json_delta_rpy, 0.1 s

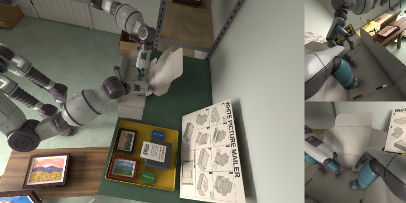R 766 4 897, -2 55 -83, 99 10 4, 32, tips 21 21 153, 22 93 155, 9 54 93. L 746 124 873, 0 0 -100, -10 100 0, 32, tips 23 -21 153, 22 -92 154, 9 -54 90. Base. Camera 818 -557 1692, 4 51 -86, 98 14 12

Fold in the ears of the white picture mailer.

{"right": {"position": {"x": -5.4, "y": -7.4, "z": 3.3}, "rotation": {"roll": 0.0, "pitch": 0.1, "yaw": 0.3}, "grip": 0.28, "index": {"index_x": 0.1, "index_y": 1.3, "index_z": 0.0}}, "left": {"grip": 0.26}}
